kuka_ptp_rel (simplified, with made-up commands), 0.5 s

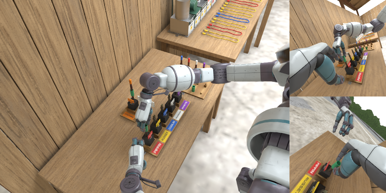R joints 69 15 -58 90 76 -76 -38, 635 161 176, 0 3 -100, -13 99 3, 16, tips 22 31 153, 24 82 155, 9 55 80. L joints 6 84 -15 116 160 -25 -86, 540 319 215, 22 -52 -83, -59 60 -54, 68, tips 21 -14 153, 30 -102 155, 6 -102 155. Torso joints 520. Base. Camera 150 735 1242, 42 -52 -74, -82 -57 -7

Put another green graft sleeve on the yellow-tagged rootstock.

R: PTP_REL {A1 1.46, A2 1.50, A3 1.57, A4 2.70, A5 1.70, A6 -2.33, A7 1.74}
R: GRIP(36.6)
R: SET_thumb({thumb_x -0.4, thumb_y -7.6, thumb_z 0.2})
R: SET_index({index_x -1.2, index_y 8.7, index_z -0.5})
R: SET_middle({middle_x 0.0, middle_y 0.0, middle_z 9.4})
L: PTP_REL {A1 0.09, A2 0.02, A3 -0.08, A4 0.10, A5 -0.11, A6 0.12, A7 0.11}
L: GRIP(68.5)
